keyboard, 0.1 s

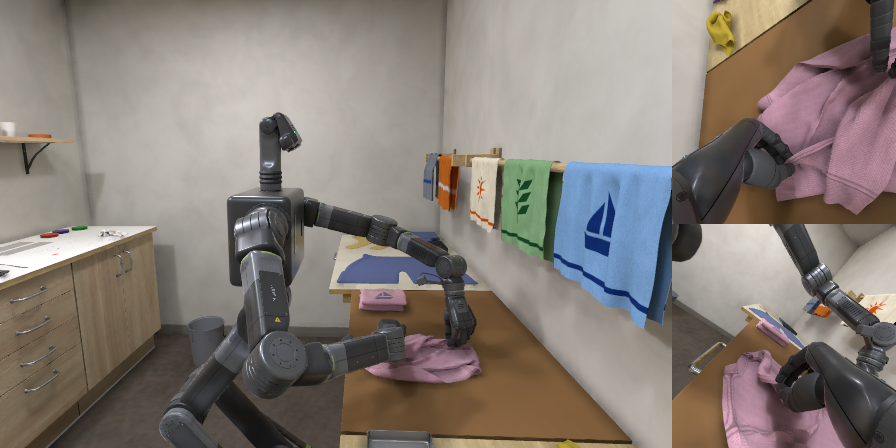R 132 544 1059, 8 84 54, 12 -55 83, 0, tips 14 44 122, 21 57 125, 4 57 124, -13 53 122, -28 55 109. L 335 558 1122, -8 95 31, -24 -32 92, 1, tips 15 -38 125, 21 -54 126, 4 -54 125, -12 -48 122, -27 -50 109. Base. Camera 1390, 0 18 98, 100 1 0

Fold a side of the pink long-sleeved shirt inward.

R> a1 f3 s1 L> f1 x1
